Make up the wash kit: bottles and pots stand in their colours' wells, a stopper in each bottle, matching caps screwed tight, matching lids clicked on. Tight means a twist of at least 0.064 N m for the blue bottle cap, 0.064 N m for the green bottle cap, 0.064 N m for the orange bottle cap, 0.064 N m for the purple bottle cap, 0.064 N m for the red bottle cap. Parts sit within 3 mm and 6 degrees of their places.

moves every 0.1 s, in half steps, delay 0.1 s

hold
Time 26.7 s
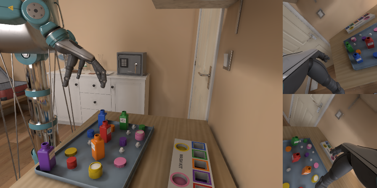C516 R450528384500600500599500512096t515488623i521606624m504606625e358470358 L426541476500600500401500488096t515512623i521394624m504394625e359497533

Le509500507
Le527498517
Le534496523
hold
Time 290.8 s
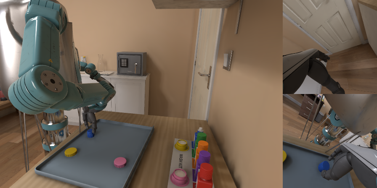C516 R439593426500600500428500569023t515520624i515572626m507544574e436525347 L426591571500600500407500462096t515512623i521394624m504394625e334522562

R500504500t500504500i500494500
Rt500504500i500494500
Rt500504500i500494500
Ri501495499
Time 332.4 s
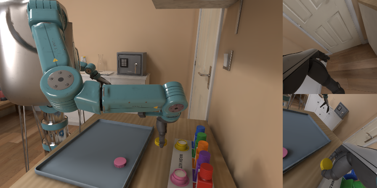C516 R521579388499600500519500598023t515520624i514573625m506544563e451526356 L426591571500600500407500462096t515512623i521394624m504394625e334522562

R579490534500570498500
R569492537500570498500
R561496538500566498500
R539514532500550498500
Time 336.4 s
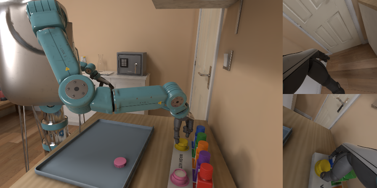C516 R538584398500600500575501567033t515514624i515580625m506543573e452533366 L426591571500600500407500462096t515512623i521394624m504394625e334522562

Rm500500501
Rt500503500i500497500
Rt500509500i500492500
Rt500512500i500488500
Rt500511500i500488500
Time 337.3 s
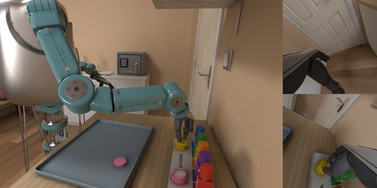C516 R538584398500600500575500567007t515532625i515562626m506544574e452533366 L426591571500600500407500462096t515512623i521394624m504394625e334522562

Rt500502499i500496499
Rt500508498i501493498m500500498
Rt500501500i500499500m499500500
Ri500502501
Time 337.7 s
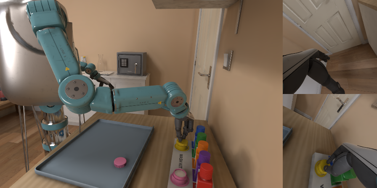C516 R538584398500600500575500567000t515536624i516557625m506544574e452533366 L426591571500600500407500462096t515512623i521394624m504394625e334522562

Rt500498501m500500501
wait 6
R500504500
R500508500
R500512500
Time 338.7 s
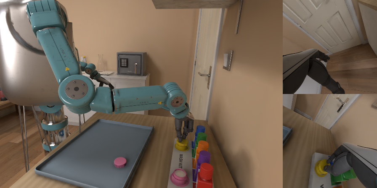C516 R538584398500600500575500567002t515534624i516559626m506544574e453533366 L426591571500600500407500462096t515512623i521394624m504394625e334522562

R500516500
R498520500500500500500i499501500
R498524500
R498528498
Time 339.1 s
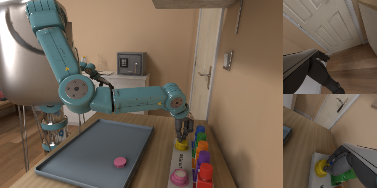C516 R538584398501600500575499567003t515533625i516558625m506544574e452533366 L426591571500600500407500462096t515512623i521394624m504394625e334522562

R498532498i499503501
R498536500
R504504498500500500500t499502500
Ri499504501
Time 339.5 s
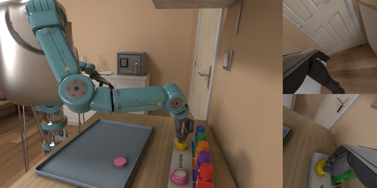C516 R539584398501600500575500566003t516533625i516558625m506544574e453533366 L426591571500600500407500462096t515512623i521394624m504394625e334522562

hold
hold
hold
Rt499501499
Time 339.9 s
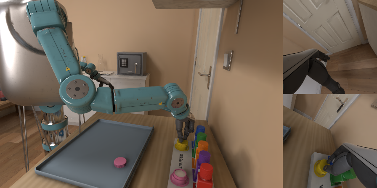C516 R539584398501600500575499566003t515534625i516560626m506544574e453533366 L426591571500600500407500462096t515512623i521394624m504394625e334522562

Rt499500499i499503500
R500504500t499493499i499509499
R498502500t500487500i499516499
R498500500t500480500i499523499
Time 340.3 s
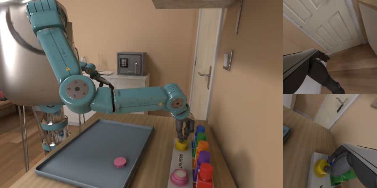C516 R539585398501600500575499566011t514530624i515567625m506544574e453533366 L426591571500600500407500462096t515512623i521394624m504394625e334522562

R500498500t501475500i500522499
Rt501479499i500512500
R500496500500498500500t500491500i500503501
R494482497500480500500t500500501
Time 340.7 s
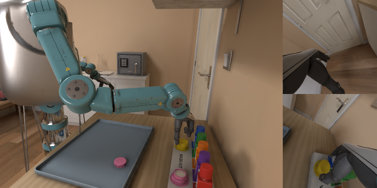C516 R539584398501600500574499567045t515505624i515587625m506544574e453533366 L426591571500600500407500462096t515512623i521394624m504394625e334522562

R486468495500456500500t500503501
R475466492500442500500
R463472488500438500500
R455482488500436502500t500501500
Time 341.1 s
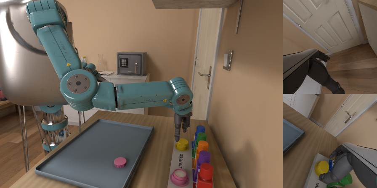C516 R534578396501600500545499589042t515508625i515585625m506544574e456528362 L426591571500600500407500462096t515512623i521394624m504394625e334522562

R451490485500434502500
R447496485500434500500
R443498483500436500500
R437502482500436502500
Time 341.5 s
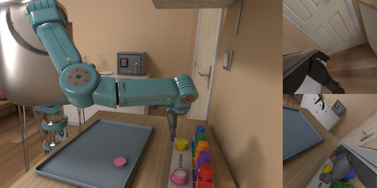C516 R523576393501600500498500600041t515509625i515585625m506544574e457524359 L426591571500600500407500462096t515512623i521394624m504394625e334522562

R432504479500436502500
R418506476500438500500
R401504468498442500500
R387508465498460502500
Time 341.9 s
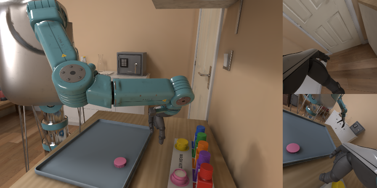C516 R505577388501600500455500589041t515509625i515585625m506544574e452522352 L426591571500600500407500462096t515512623i521394624m504394625e334522562

R383514465500484502500
R395524468502506502500e400490450
R412536474502522500500
R443546483500524500500
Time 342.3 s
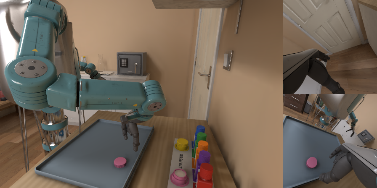C516 R483582381501600501454500589041t515509625i515585625m506544574e432520342 L426591571500600500407500462096t515512623i521394624m504394625e334522562

R473546491500520502500
R492534497500512502500
R498520500
hold
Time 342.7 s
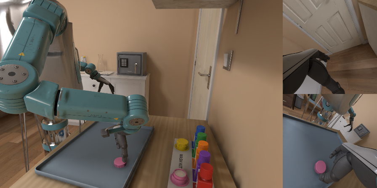C516 R480589380501600500463500593041t515509625i515585625m506544574e427522343 L426591571500600500407500462096t515512623i521394624m504394625e334522562

hold
hold
R496520500t500503500i501496500
R492540501t500504500i501495500
R494542501i500495500
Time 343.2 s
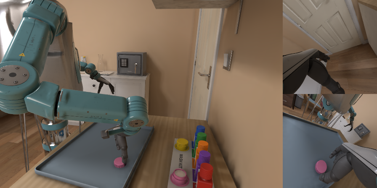C516 R479592380500600500463500593039t515510625i515583625m506544574e426524344 L426591571500600500407500462096t515512623i521394624m504394625e334522562

R498532500t500503500i500495500
R500518500t500503500i500495500
Rt500503500i500495500
Rt500504500i500495500
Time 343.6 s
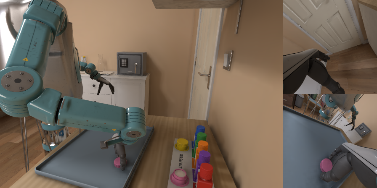C516 R479597380500600500463500593033t515513625i515578625m506544574e427525345 L426591571500600500407500462096t515512623i521394624m504394625e334522562

Rt500504500i500495500
Rt500505500i500495500
R502498498i500494500
R504480496498502500500t500505500
R511460493500504500500t500505500i500494500
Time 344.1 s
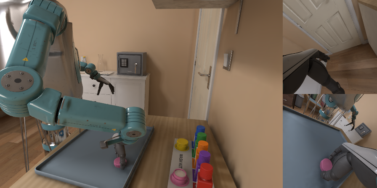C516 R479597380500600500463500593027t515517625i515573626m506544574e427525345 L426591571500600500407500462096t515512623i521394624m504394625e334522562

R534446483500512500500t500504499i500495499
R563444468500522500500t500509498i501490498m500500497
R591450456500538500500t501513497i502486496
R603462450500552500500t501514498i502487497m500500497
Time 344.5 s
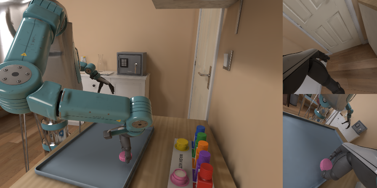C516 R488586375501600500475500597025t515518624i515572625m506544573e432521343 L426591571500600500407500462096t515512623i521394624m504394625e334522562

R599472449500560500500t501515498i502487497m500500497
R593476453500564500500m500500497
R584480458500566500500m500500497
R578482461500566500500
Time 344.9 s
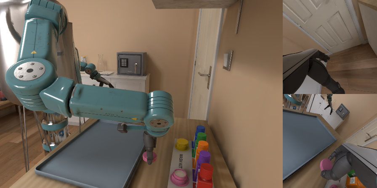C516 R509580365500600501519500598024t515518624i516571625m506544569e440520345 L426591571500600500407500462096t515512623i521394624m504394625e334522562

R574488463498566500500m500500497
R570494464498562498500
R551512475498548498500
R530528485498532498500m500500497
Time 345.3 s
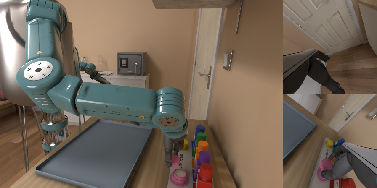C516 R524578357500600500561500580024t515518625i516571625m506544566e444521347 L426591571500600500407500462096t515512623i521394624m504394625e334522562

R513526493500516500500
R504514498500506500500
Rm500501499
R500504502
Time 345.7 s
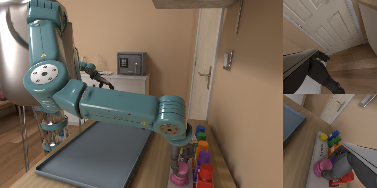C516 R527582356500600500569500572024t515518625i516571625m506544563e444522348 L426591571500600500407500462096t515512623i521394624m504394625e334522562

hold
hold
hold
R500502500
R500506500
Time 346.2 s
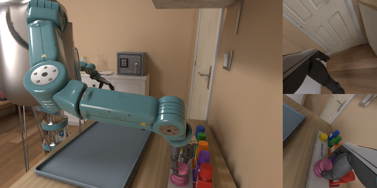C516 R527582356500600500569500572025t515518625i516571625m506545563e444522348 L426591571500600500407500462096t515512623i521394624m504394625e334522562

R500510500
R500510500
R500510500
R500510500
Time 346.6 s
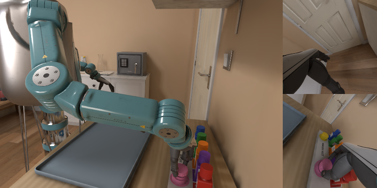C516 R527585356500600500569500573025t515518625i516571625m506545563e445523349 L426591571500600500407500462096t515512623i521394624m504394625e334522562

R500510500
R500510500
R500510500
R500510500
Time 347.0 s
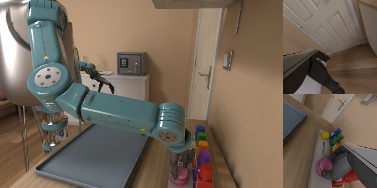C516 R527587356500600500569500573025t515518625i516571625m506545563e445524350 L426591571500600500407500462096t515512623i521394624m504394625e334522562

R500508500t502514497i501487497
hold
hold
R500502500t501507499i501493499
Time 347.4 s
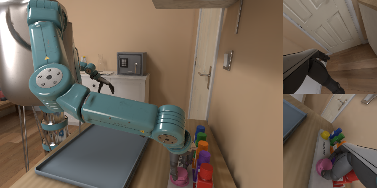C516 R527587356500600500569500572025t516518624i515571625m506545563e445524351 L426591571500600500407500462096t515512623i521394624m504394625e334522562

R500500500t499500500i501500500
Rt499499500i500501500
R500498500t500499500i500502500
Rt500498500i500502500
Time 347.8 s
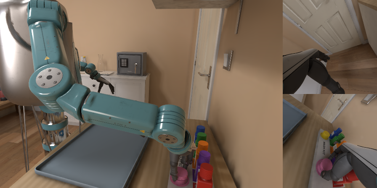C516 R527587356500600500569500573028t515516624i516573625m506545563e445524350 L426591571500600500407500462096t515512623i521394624m504394625e334522562

R500496500t500497500i500502500
R500488500t500496500i500505500m500499504
R500482500t500498500m500499506
R498484500m500500506
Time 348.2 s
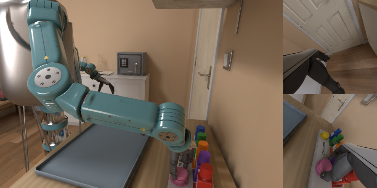C516 R527585356500600500569500572033t515513624i516578625m506544566e445523350 L426591571500600500407500462096t515512623i521394624m504394625e334522562

R498490498t500501500m500500506
R498496498m500500506
Ri500501500
hold
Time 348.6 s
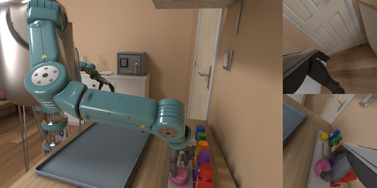C516 R527584356500600500569500572033t515514624i516579625m506544574e444523349 L426591571500600500407500462096t515512623i521394624m504394625e334522562

hold
Rt500506500i500494500
Rt500511500i500489500
Rt500512500i500488500
Rt500511500i500488500
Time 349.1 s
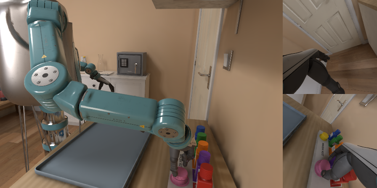C516 R527584356500600500569500572019t515523624i516570625m506544574e444523349 L426591571500600500407500462096t515512623i521394624m504394625e334522562

Rt500510500i500489500
Rt500508500i500495500
Rt500503500i500496500
Rt500499500
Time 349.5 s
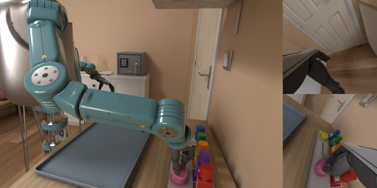C516 R527584356500600500569500573005t516533624i516561626m506544574e444523349 L426591571500600500407500462096t515512623i521394624m504394625e334522562

Rt500503499i501494499m500500499
Rt500502500i500499500m500500501
Rt500504499i501497499m500499500
Rt499500500i500502500m500500501
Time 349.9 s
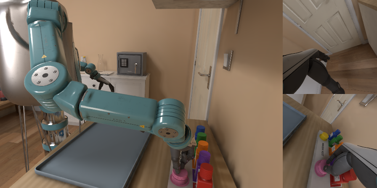C516 R527584356500600500569500573001t515535624i516557625m506543574e444523349 L426591571500600500407500462096t515512623i521394624m504394625e334522562

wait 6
R500502500
R500506500
R500510500
R500512500
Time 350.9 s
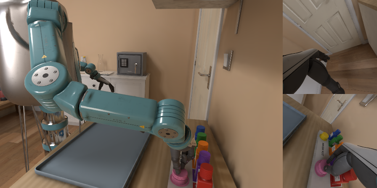C516 R527584356500600500569500572002t515534624i516558625m506544575e444523349 L426591571500600500407500462096t515512623i521394624m504394625e334522562

R498516500t501503499i500498499m500500499
R498520500t501508498i501493498m500500497
R498524500t501513496i501489496
R498528500m500500497
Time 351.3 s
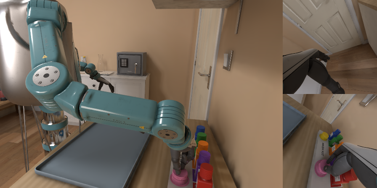C516 R527585356501600500569499572000t516537623i517554624m506544573e445523350 L426591571500600500407500462096t515512623i521394624m504394625e334522562

R496530500i501495498m500500497
R496532500m500500497
R496534500m500500497
R504504498500500500500m500500497
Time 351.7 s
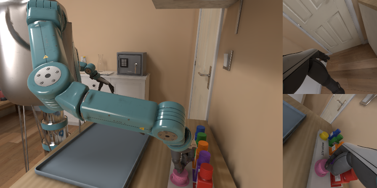C516 R527585356501600500569499572000t516541622i517552623m506544569e446523350 L426591571500600500407500462096t515512623i521394624m504394625e334522562

hold
Rm500500497
Rm500500497
Rm500500497
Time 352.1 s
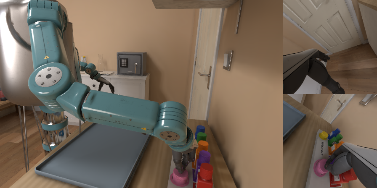C516 R528585356501600500569499572000t516541622i517552623m507544566e446523350 L426591571500600500407500462096t515512623i521394624m504394625e334522562

Rm500501498
hold
R498504500t500501500i500499500m500500501
R498502500t500490502i499510502m500499505
Rt499481502i498519502m500499509
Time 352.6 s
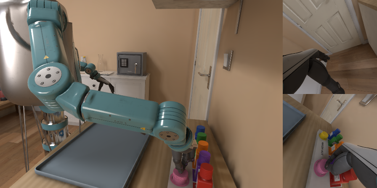C516 R528585356501600500569499572000t516540622i517554623m507544565e445523350 L426591571500600500407500462096t515512623i521394624m504394625e334522562

R500500500t499480502i498520502m500499505
Rt499481501i498518501
R500500500t500486501m500500502
R500480500i500502500m500500504
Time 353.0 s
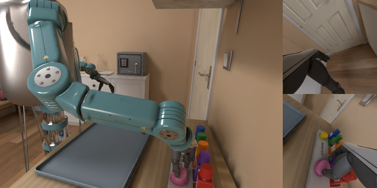C516 R528585356501600500569499572027t515518624i515576625m507543571e445523350 L426591571500600500407500462096t515512623i521394624m504394625e334522562

R500456500t500501500i500498500
R498428500t500505500i500497500
R496410500i500498500
R484394502
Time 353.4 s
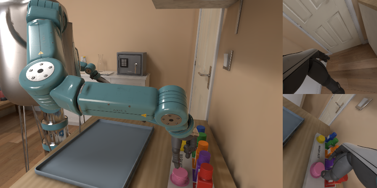C516 R528571356501600500569499572025t515519624i515574625m507543574e443518345 L426591571500600500407500462096t515512623i521394624m504394625e334522562

R467388509
R448402515
R438426518
R438454516
